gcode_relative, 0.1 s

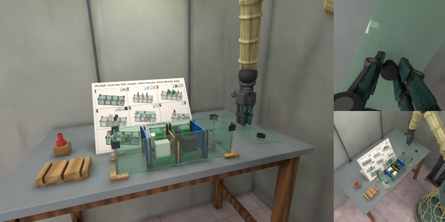R 271 -800 40, 0 0 -100, -81 -59 0, 27. Base. Camera 337 138 341, 34 -90 -27, -94 -34 -3

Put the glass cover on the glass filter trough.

G91 G1 X1.2 Y0.2 Z19.9 A0.2 B0.0 C-1.3 S0.2
